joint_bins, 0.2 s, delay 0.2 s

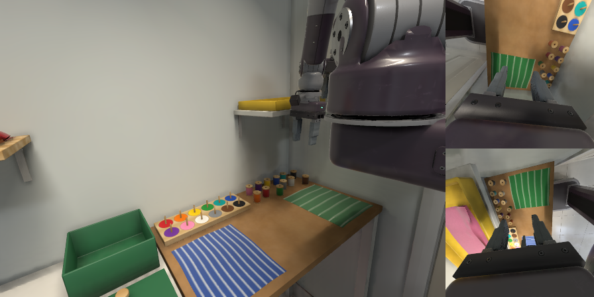R joints 7 -3 13 128 2 33 -98, 353 -224 1217, 15 0 -99, -99 0 -15, 50. L joints -43 22 31 96 -7 28 -41, 351 -68 1087, 7 1 -100, 100 -1 7, 50. Torso joints 887. Base. Camera -58 519 1246, 81 -52 -25, -55 -83 -7

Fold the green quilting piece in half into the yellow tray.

127 137 130 123 123 131 133 135 128 150 130 114 137 122 120 136 128 128 128 128
